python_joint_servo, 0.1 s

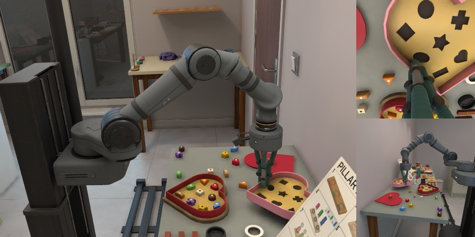R joints 42 -58 48 84 -15 56 -44, 596 13 63, 0 0 -100, 70 -72 0, 8. Torso joints 743. Base. Camera 404 -950 696, -7 92 -38, 100 5 -6
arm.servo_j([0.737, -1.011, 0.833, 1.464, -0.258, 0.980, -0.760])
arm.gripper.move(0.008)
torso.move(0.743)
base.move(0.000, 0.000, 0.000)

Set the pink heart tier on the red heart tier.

arm.servo_j([0.813, -1.162, 0.703, 1.664, -0.237, 0.905, -0.661])
arm.gripper.move(0.000)
